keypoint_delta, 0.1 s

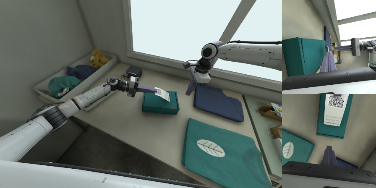R 288 427 384, 0 100 0, 11 0 99, 0. L 87 433 405, 97 25 2, 25 -97 1, 0. Base. Head 7 49. Camera 574, 0 75 66, 100 0 0

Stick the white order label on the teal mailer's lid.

R489502501 L500504501499504499501495499 B500500500 E500499
